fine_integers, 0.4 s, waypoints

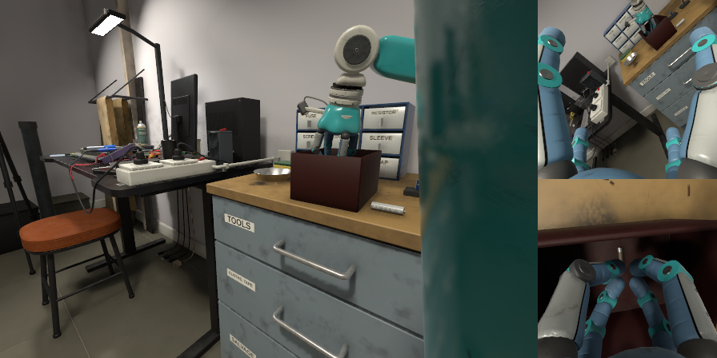R 326 -527 61, 21 -18 -96, -71 -70 -2, 11, tips 0 -12 123, 12 0 123, 0 12 124, -13 0 123. L 432 127 244, -10 -99 -7, -100 10 2, 126, tips 0 73 123, 73 0 123, 0 -73 123, -73 0 123. Head -52 12. Camera 138 -73 133, 61 -77 -21, -78 -62 0
32597,-52684,6094,27903,-11689,4101,1104,0,-1211,12309,1186,0,12286,0,1233,12351,-1273,0,12325,43168,12744,24447,11961,-12927,10912,12610,0,7274,12311,7281,0,12307,0,-7281,12307,-7281,0,12307,-8996,2135

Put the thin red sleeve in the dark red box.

35537,-52897,12437,28475,-11810,2969,1147,0,-1178,12311,1205,0,12280,0,1271,12364,-1317,0,12331,43151,12760,24452,11958,-12932,10919,12610,0,7274,12311,7281,0,12307,0,-7282,12307,-7281,0,12307,-9014,2135
